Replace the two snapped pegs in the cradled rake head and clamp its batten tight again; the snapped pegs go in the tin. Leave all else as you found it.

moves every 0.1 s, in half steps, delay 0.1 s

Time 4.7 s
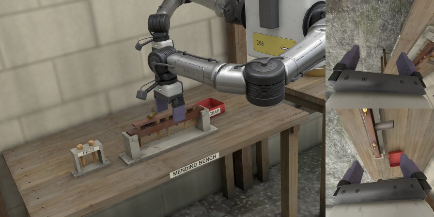C522 R487622667500600500452500587094e521557739 L489627549500600500452500588094e552588498

hold
L500498500
R500502500e498496500 L500492500e500492500
Re496494499 L500486500e500484500
Re494490499 L500478500e500478500
Re494488499 L500474500e500474500
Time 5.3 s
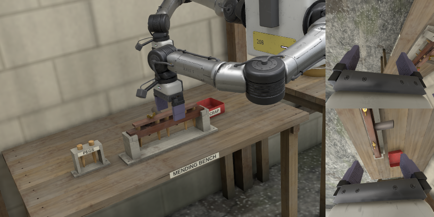C522 R487622667500600500451500587094e521556739 L489625549500600500452500588094e552586498

Re492484499 L500466500e500466500
Re492484499 L500462500e500462500
Re492484499 L500460500e500458500
Re492486499 L500460500e500458500
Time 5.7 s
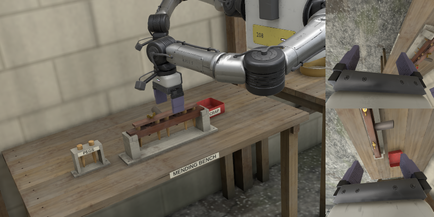C522 R487622667500600500451500587094e519553739 L489618549500600500452500588094e552580498

Re492484497 L500458500e500458500
Re493486497 L500458500e500460500
Re494488499 L500462500e500462500
Re496490499 L500464500e500464500
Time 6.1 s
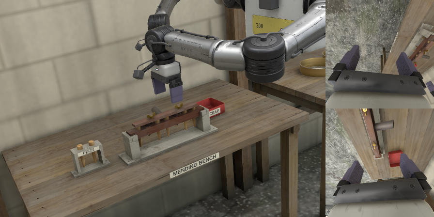C522 R487623667500600500451500587094e518550738 L489610549500600500452500588094e552571498

R500498500e496490499 L500470500e500468500
Re498492498 L500476500e500474500
L500480500e500480500
hold
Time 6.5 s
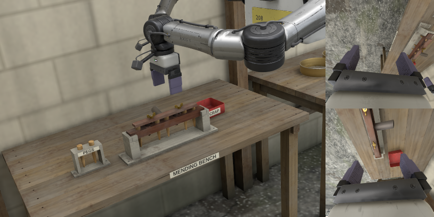C522 R487622667500600500451500587094e517548738 L489603549500600500452500588094e552564498

L500496500
hold
hold
hold
R495484495500534500460
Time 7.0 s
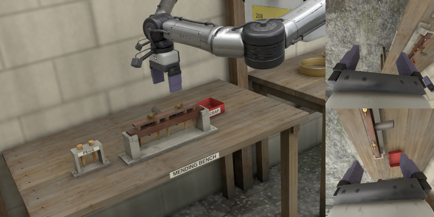C522 R487623667500600500451500587094e517548738 L489602549500600500452500588094e552563498

R486474486500570500460
R474480471500598500460
R462498459500614500500
R452516448500622500500
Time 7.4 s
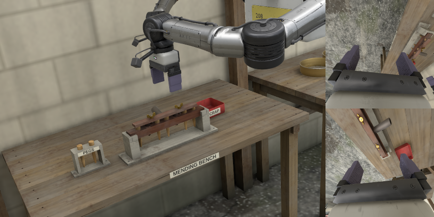C522 R484619664500600500491500600094e516553737 L489602549500600500452500588094e552563498

R448530445500622500460
R450544447502622500460
R457552454502622502460
R464562463500624502467
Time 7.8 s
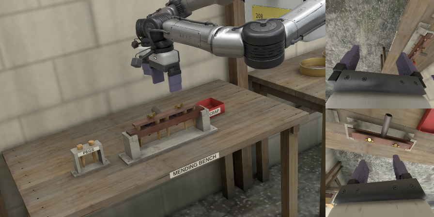C522 R474624653501600500571500571058e510579727 L489602549500600500452500588094e552563498

R472566472500618502500
R483556482500594500500
R490542489500566500500
R493534497500552502500
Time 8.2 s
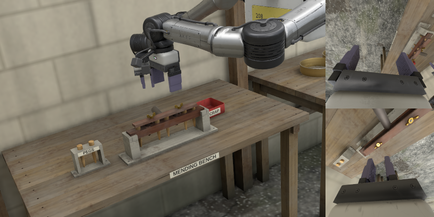C522 R468637647501600500600499498025e510594717 L489602549500600500452500588094e552563498

R495532497500548502500
R495530493500546502500e534566467
R495534493500550502500e568624428
R499544496500554500500e592648398
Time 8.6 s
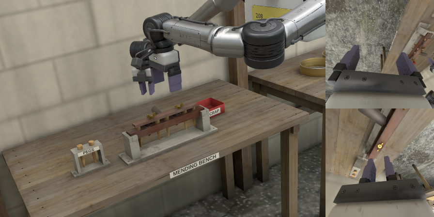C522 R467643646500600500593500463025e513603713 L489602549500600500452500588094e552563498

R504548499500558500500e594632381
R500544502502558500500e583604375
R500544500502558500500e573580372
R500544500502556500500e563560376
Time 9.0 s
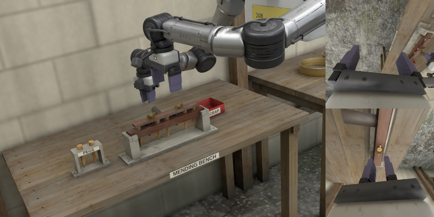C522 R466652646500600500571500429025e531629690 L489602549500600500452500588094e552563498

R502532500502540500500e544536409
Re520514457
hold
R498498502500500502500
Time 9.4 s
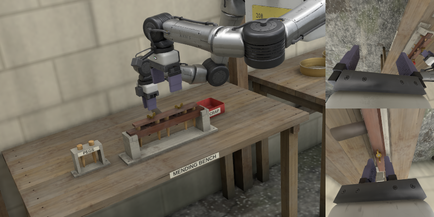C522 R467659645501600500548500412025e540637672 L489602549500600500452500588094e552563498

hold
R500512500e507504491
R498526500e513506478
R498536500e518508467
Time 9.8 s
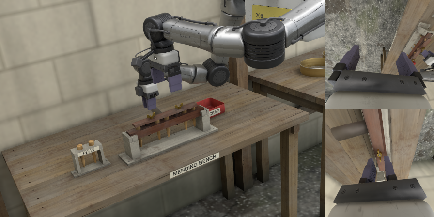C522 R467659646500600500548500412025e540638671 L489602549500600500452500588094e552563498

R500538500500500500476e517508465
R500528500e514508470
R500516500e509504477
Re504502485
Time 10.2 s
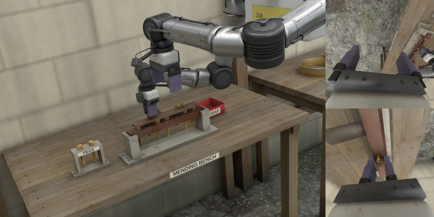C522 R467666646500600500548500412025e544639665 L489602549500600500452500588094e552563498

hold
hold
hold
hold
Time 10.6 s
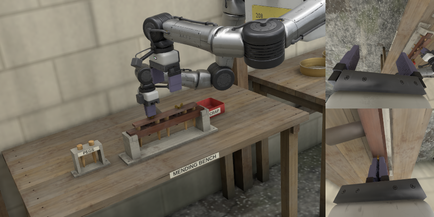C522 R467667646500600500548500412004e544639663 L489602549500600500452500588094e552563498

hold
R500500500500450500500
R500500500500400500500
R498500502500374500500e475480591
R498500502500372500500
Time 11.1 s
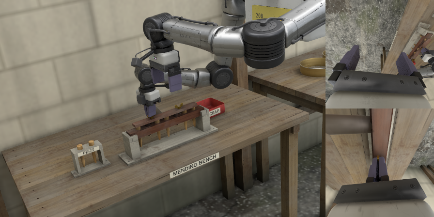C522 R467667646500600500574500433003e543639669 L489602549500600500452500588094e552563498

R498500502500372500500
R500500502500374500500
R500500502500374500500e462460576
R500500500500374500500
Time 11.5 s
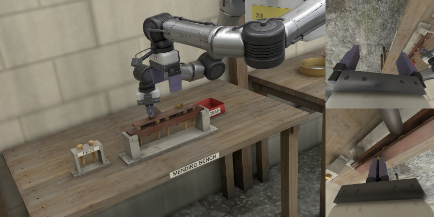C522 R467667646500600500599500516003e537633686 L489602549500600500452500588094e552563498

R498500500500374500500
R498500500500374500500
R498500500500374500500
R498500500500374500500
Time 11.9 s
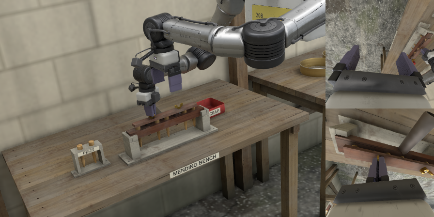C522 R467667646500600500549500587003e529624699 L489602549500600500452500588094e552563498

R498500500500374500500
R498500500500372500500
R498500500500372500500
R498500500500372500500
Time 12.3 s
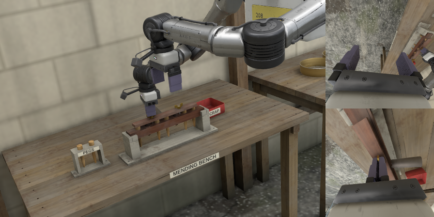C522 R467667646500600500463500593003e521615706 L489602549500600500452500588094e552563498

R500500500500374500500
R500500500500374500500
R500500500500374500500
R500500500500374500500
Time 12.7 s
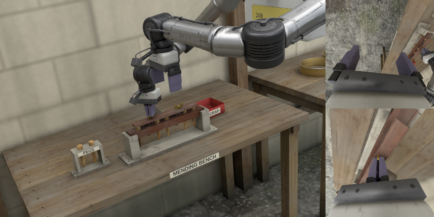C522 R466667646499600500404499528003e515606710 L489602549500600500452500588094e552563498

R500500500500374500500
R500500500500374500500
R500500500500374500500
R502500500500374500500
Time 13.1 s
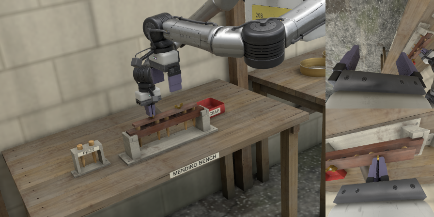C522 R466667646499600500418499442003e510600712 L489602549500600500452500588094e552563498

R502500500500374500500
R502500500502374500510
R502500500502374500507
R502500502500382500500
